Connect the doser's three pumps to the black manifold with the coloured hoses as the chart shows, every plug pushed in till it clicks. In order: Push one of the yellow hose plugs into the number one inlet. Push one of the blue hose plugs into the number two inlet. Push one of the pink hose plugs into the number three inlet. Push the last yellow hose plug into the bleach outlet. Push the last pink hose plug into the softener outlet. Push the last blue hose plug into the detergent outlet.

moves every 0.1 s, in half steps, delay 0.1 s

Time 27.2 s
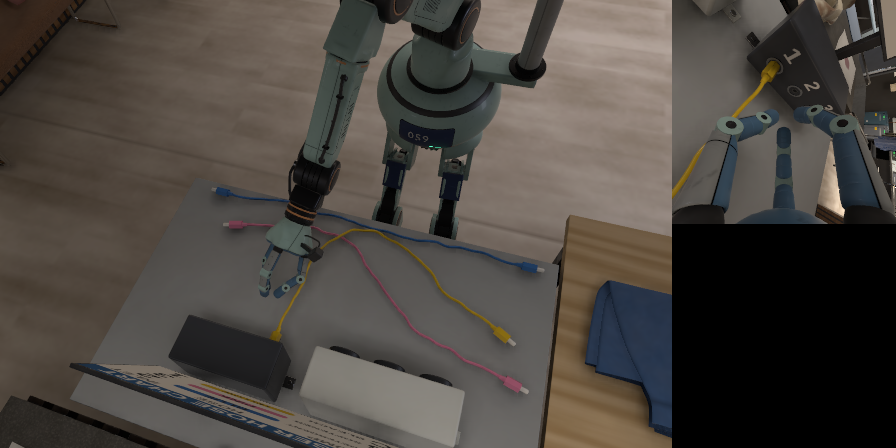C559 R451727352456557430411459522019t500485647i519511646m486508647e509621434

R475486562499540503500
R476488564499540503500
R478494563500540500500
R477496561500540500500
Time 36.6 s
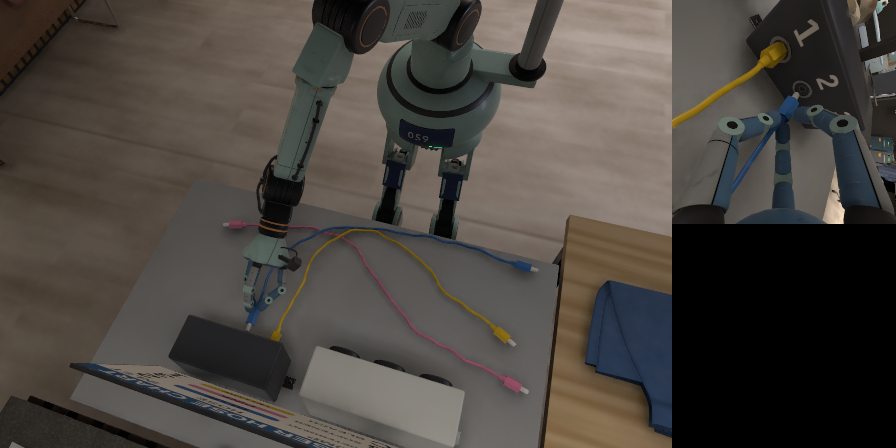C559 R441738346472557423409459503013t500487646i519511646m491503647e496634431

R495500482
R496498484502504499500
R494498485
R496500489
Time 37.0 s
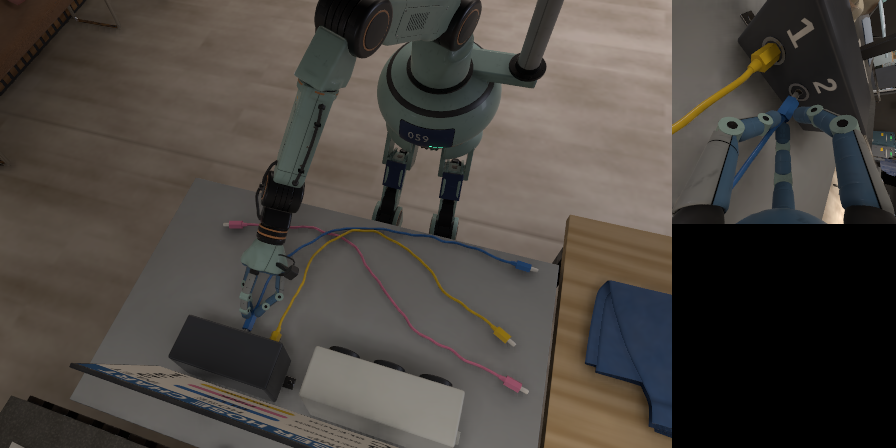C559 R440738343469560426409460506013t500487646i519511646m491503647e498635429

R496500493
hold
R499500498
hold
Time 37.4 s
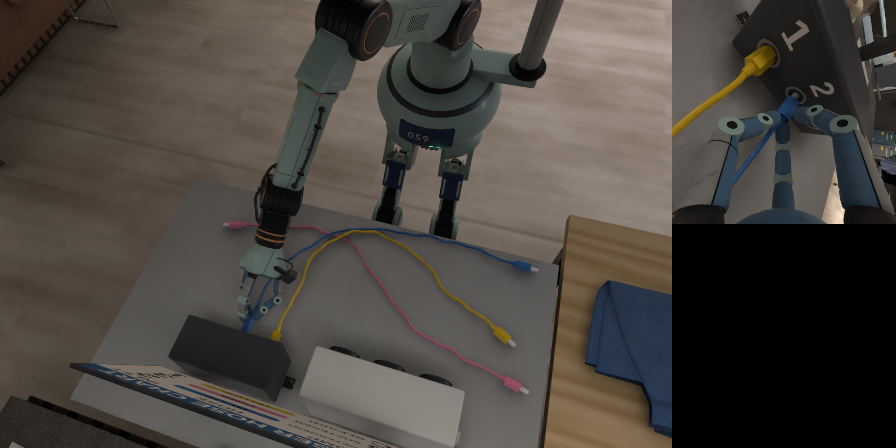C559 R439738341469560426409460506013t500487646i519511646m491503647e498636429

hold
R500496491504502500500
R497494483506504499500
R495494478
R493496474502502499500
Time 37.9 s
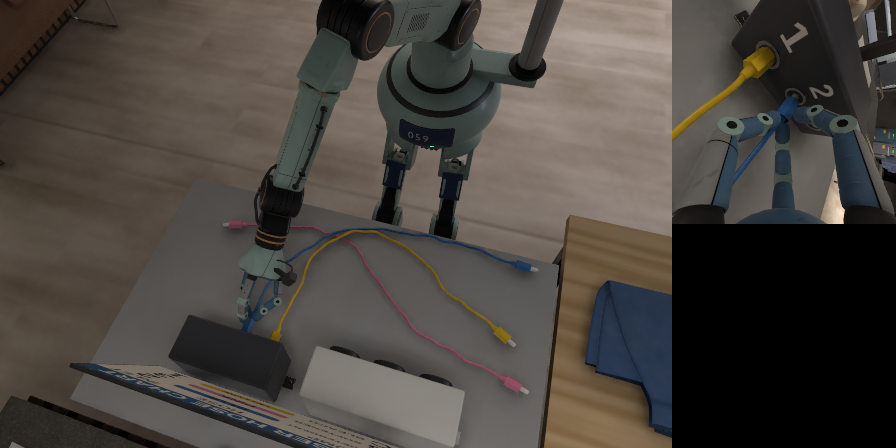C559 R439738340468562428408460507013t500487646i519511646m491503647e498636428

R493498474
R494500473t500510501m504503498
R493502474t500515500m508506497
R489504481t500515500m512507496
